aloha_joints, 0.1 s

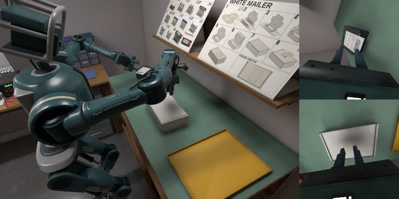R joints 100 11 -99 64 102 -87 52, 552 -37 173, 0 1 -100, 1 -100 -1, 25. L joints 109 70 -125 117 32 -69 7, 524 413 145, 67 42 -62, -52 -32 -79, 35. Torso joints 366. Base. Camera 179 -697 703, 28 74 -61, 91 -41 -8
[1.897, 1.215, -2.184, 2.034, 0.566, -1.200, 0.129, 0.32, 1.740, 0.185, -1.728, 1.125, 1.778, -1.520, 0.913, 0.23, 0.366, 0.000, 0.000, 0.000]

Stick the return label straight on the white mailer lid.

[1.830, 1.211, -2.182, 2.066, 0.431, -1.240, 0.224, 0.32, 1.740, 0.184, -1.727, 1.122, 1.780, -1.522, 0.912, 0.23, 0.365, 0.000, 0.000, 0.000]
